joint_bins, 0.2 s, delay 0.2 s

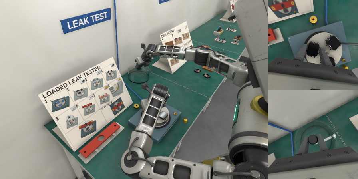R joints 82 38 -87 48 -116 56 42, 689 -409 94, 52 -23 -82, -41 -91 0, 29. L joints 64 9 -72 98 -129 91 41, 435 -71 80, 28 -22 -94, -62 -78 0, 43. Torso joints 376. Base. Camera 208 467 708, 39 -66 -64, -86 -52 1

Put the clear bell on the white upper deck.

136 128 122 128 135 132 126 1 128 128 128 128 128 128 128 100 128 128 128 128
